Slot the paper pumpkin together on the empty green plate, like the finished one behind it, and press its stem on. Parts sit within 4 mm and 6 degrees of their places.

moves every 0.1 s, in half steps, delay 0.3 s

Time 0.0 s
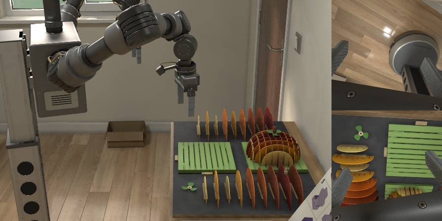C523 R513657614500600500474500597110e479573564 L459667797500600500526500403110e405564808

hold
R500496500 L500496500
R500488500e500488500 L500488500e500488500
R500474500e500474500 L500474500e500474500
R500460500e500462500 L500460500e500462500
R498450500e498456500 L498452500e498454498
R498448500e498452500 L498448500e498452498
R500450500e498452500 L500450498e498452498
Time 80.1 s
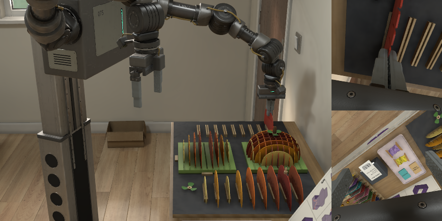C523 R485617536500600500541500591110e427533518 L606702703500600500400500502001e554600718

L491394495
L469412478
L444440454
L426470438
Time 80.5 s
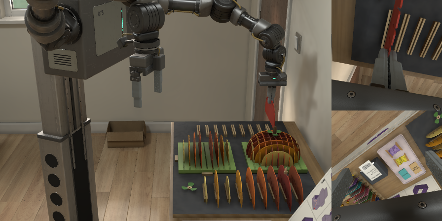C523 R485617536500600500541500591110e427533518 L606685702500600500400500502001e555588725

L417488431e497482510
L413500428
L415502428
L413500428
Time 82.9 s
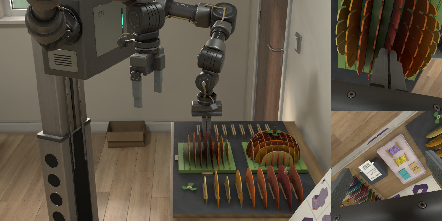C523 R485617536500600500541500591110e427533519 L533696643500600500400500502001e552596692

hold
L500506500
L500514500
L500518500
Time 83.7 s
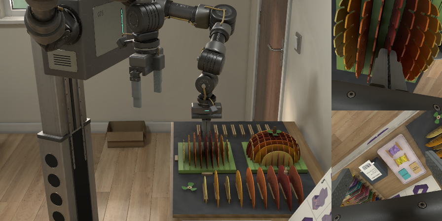C523 R484617535500600500541500591110e427533519 L533698643500600500400500502001e551598692

L500506500
hold
hold
L500504500500500500512
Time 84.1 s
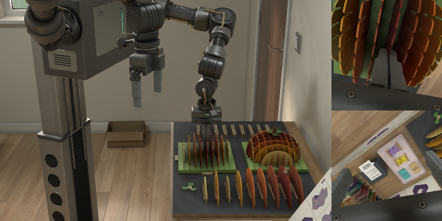C523 R484617536500600500541500591110e427533519 L533702643500600500400500502001e551601691

hold
hold
hold
L498496500
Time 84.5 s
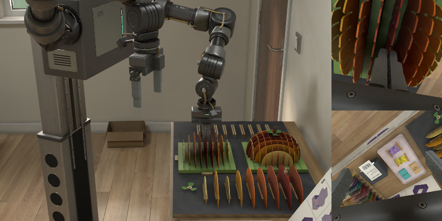C523 R484617536500600500541500591110e427533519 L533702643500600500400500502009e551601691

L498482500
L500462500
L502432500
L500412500500500500513e511432511
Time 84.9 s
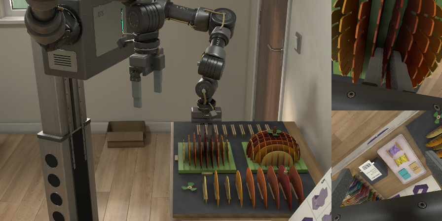C523 R485617535500600500542500591110e427533519 L533702643500600500400500502013e551601691

L500422500
L498444502
L500472502
L500490500
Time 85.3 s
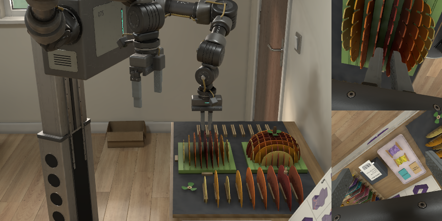C523 R485617536500600500541500591110e427533519 L533688642500600500400500502015e552592693

hold
hold
hold
hold
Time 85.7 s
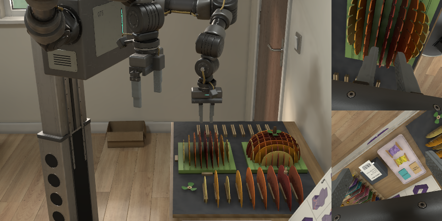C523 R484617536500600500541500591110e427533519 L533682643500600500400500502026e553587693

hold
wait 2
B500500506
B500500515
B500500527
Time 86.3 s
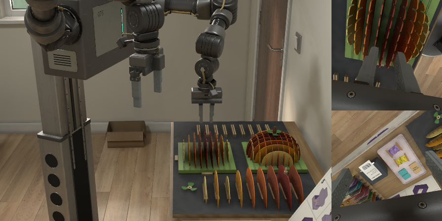C523 R484617536500600500541500591110e427533519 L533682643500600500400500502026e553587693

R502498504 L502500504 B500500538
R505498505 B500500548
B501500557
R502500504 L500500504 B501500563
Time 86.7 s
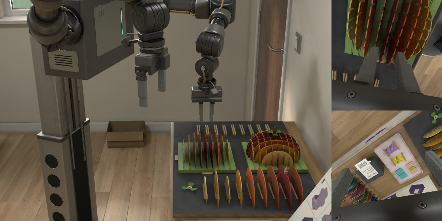C523 R489617538500600500538500593110e433533519 L533682647500600500400500498026e552587699

B500500571
B500500576
B501500576
B501500578
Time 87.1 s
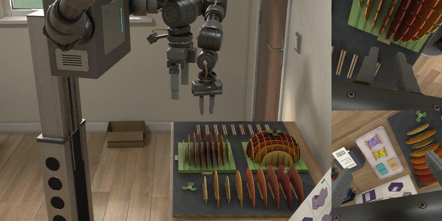C523 R509617552500600500522500598110e456533523 L535683667500600500402500481026e544587720

B501500579
B501500578
B501500574
B501500569
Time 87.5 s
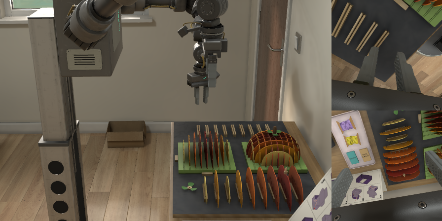C523 R532617576500600500499500600110e487533536 L531683694500600500409500459026e528587748

B501500563
B501500555
B501499545
R500500496 B501499536
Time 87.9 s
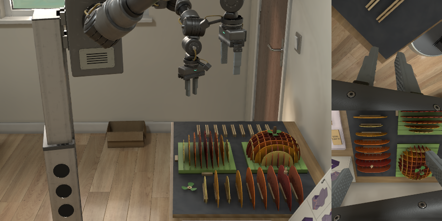C523 R549617604500600500477500597110e514533555 L521683718500600500420500440026e506587770

B501499525
R500500496 B500499514
R500500496 L502500496
hold
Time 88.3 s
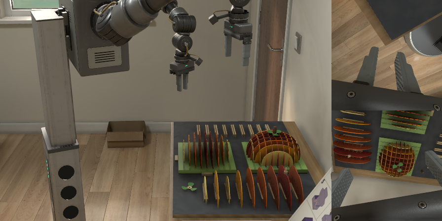C523 R556617623500600500463500593110e528533570 L513683732500600500429500429026e490587782

R498500496
hold
hold
hold
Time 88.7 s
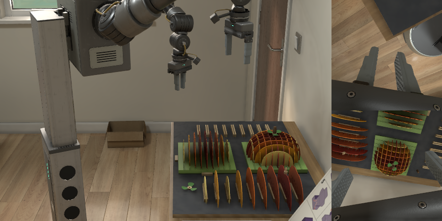C523 R557617626500600500461500592110e531533572 L511683734500600500431500427026e487587783

hold
hold
hold
R495512493500494500460 B500500500
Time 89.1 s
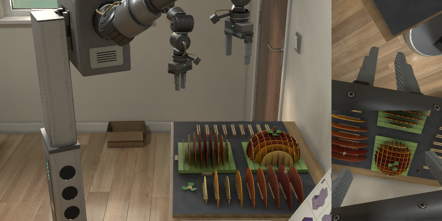C523 R557617626500600500461500592110e530533572 L511683734500600500431500428026e487587783

R488530483500488500460
R478556468500478500460
R472576455500468500500
R467588448500462500460
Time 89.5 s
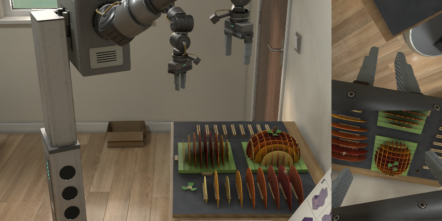C523 R557617625500600500460500592110e531534571 L511683734500600500431500428026e487587783

R465592446500460500460
R465594446500460500460e499578444
R465594446500460500465e495582444
R463594446500460500500e489584445
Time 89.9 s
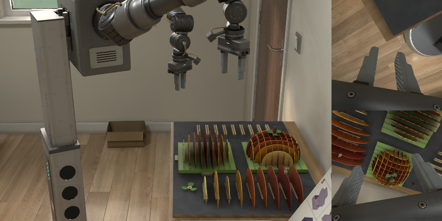C523 R552632618500600500442500582070e531543563 L511683734500600500431500428026e487587783

R463594446500460500500e484582448
R463596444500460500500e478584450
R465594446500460500500e472582451
R465592446500460500500e464582450
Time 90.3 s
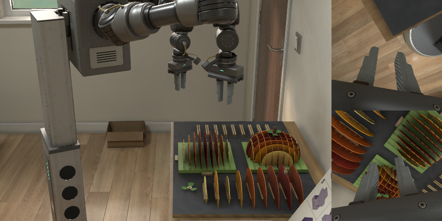C523 R544651606500600500421500562025e530559552 L511683734500600500431500428026e487587783

R465594444500460500500e458576451
R465594446500460500500e455564457 Le500502500
R465594446500460498500e456552465
R468594451500464498500e465544474
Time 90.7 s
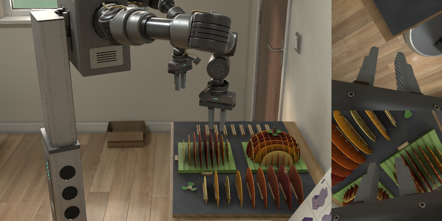C523 R537671595499600500407499537025e525576542 L511683734500600500431500428026e487587783

R473592461500470500500e480536488
R485576478500482500500
R493552491
R500526500502498498500
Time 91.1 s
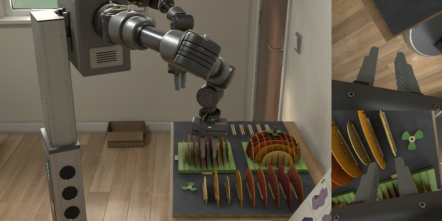C523 R530690584500600500401500510025e517588535 L511682734500600500431500428026e487587783

hold
R498500500500500500500
hold
hold
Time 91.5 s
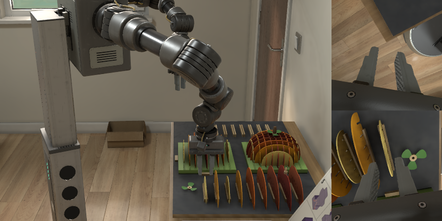C523 R528702581500600500400500502025e517592536 L511683734500600500431500428026e487587783

R500512502500500500491
R500524502
R500532500
R500530502
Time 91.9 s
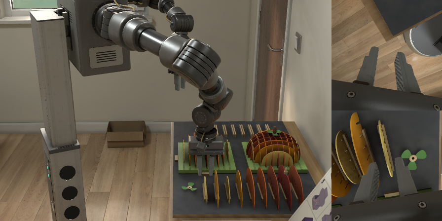C523 R528702581500600500400500502025e517592536 L511683734500600500431500428026e487587783

R500518502
R498506500
R500500500
R500500500500500500484
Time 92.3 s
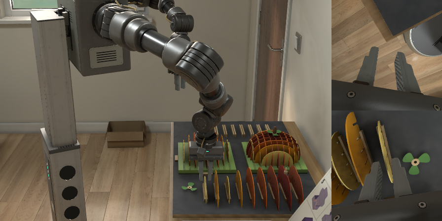C523 R528708581500600500400500502016e519595538 L511683734500600500431500428026e487587783

hold
hold
hold
hold
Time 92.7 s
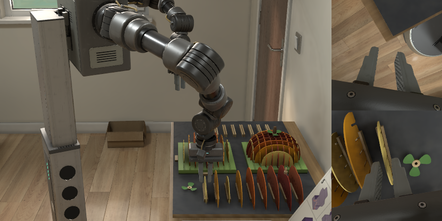C523 R528709581500600500400500502016e519595538 L511683734500600500431500428026e487587783

hold
R500482500
R500460502
R501430506500496500500
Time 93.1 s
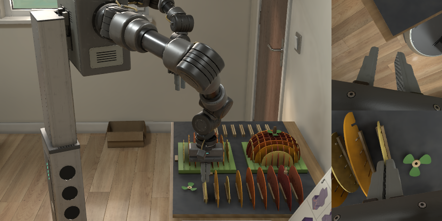C523 R528709581500600500400500502001e519595538 L511683734500600500431500428026e487587783

R499406512500492500500
R500400530500484500500
R502410548500474500500
R503436562500466500500
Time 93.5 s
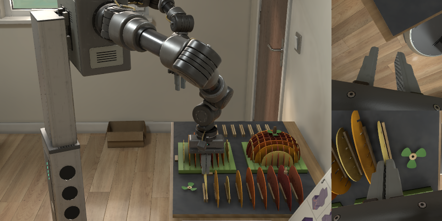C523 R528699582500600500400500500001e517592536 L511683734500600500431500428026e487587783

R506460570498462500500
R505482574498460502500
R505492574500458502500
R503498574500458500500
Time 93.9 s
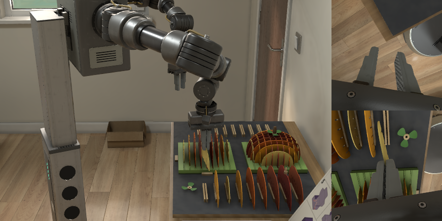C523 R528683592500600500402500481001e519588537 L511683734500600500431500428026e487587783

R503498572500460500500
R503500574500462500500
R503500572500460500500
R503500574500460500500e550492583
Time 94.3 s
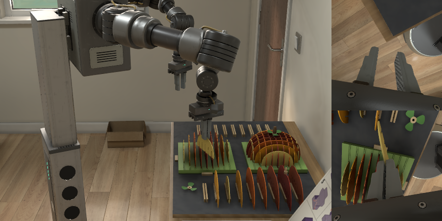C523 R530681607500600500411500454001e532588550 L511683734500600500431500428026e487587783

R505498574502460500500e545478585
R505498572500460500500e539484588
R503500572500460500500e532496583
R503500572500460500500e527500577
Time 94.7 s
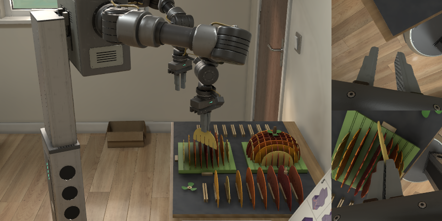C523 R530681622500600500428500431001e543589567 L511683734500600500431500428026e487587783

R505498572502460500500e519498578
R505500572502460500500
R505500574502460500500
R503500572500460500500
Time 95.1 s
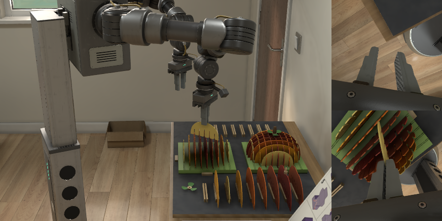C523 R531681637500600500450500413001e550587584 L511683734500600500431500428026e487587783

R503500572500462500500
R505506572500462500500
R504514566500464500500
R503526544502474500500
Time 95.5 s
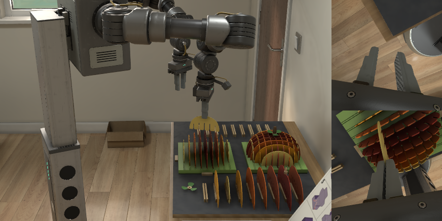C523 R532681652500600500477500403001e554587599 L511683734500600500431500428026e487587783

R500532520502488500500
R500524502
R500510498500500498500
hold
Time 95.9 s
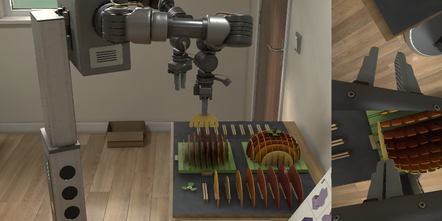C523 R533685663499600500498500400001e554589612 L511683734500600500431500428026e487587783

hold
hold
hold
R502508498
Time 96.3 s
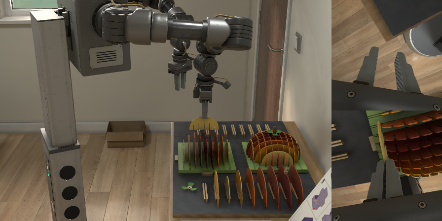C523 R533687663500600500499500400001e554592613 L511683734500600500431500428026e487587783

R502516500
R502520500
R500522502
R498528500
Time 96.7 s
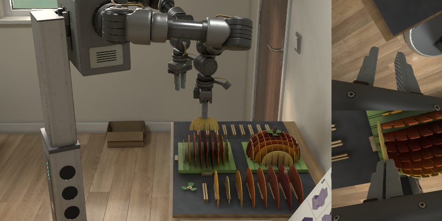C523 R533688663500600500499500400001e554592613 L511683734500600500431500428026e487587783

R498534500e498520502
R500534500e498518502
R500530500
R500520500
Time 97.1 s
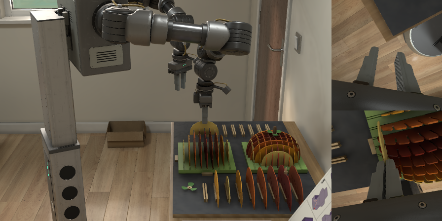C523 R533693663500600500499500400001e553596613 L511683734500600500431500428026e487587783

hold
hold
hold
R500502500500500500512
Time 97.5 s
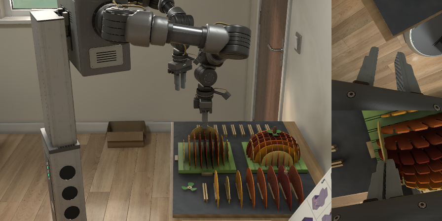C523 R534698663500600500499500400001e553599614 L511683734500600500431500428026e487587783

hold
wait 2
R498494500
R498482498
R499480508
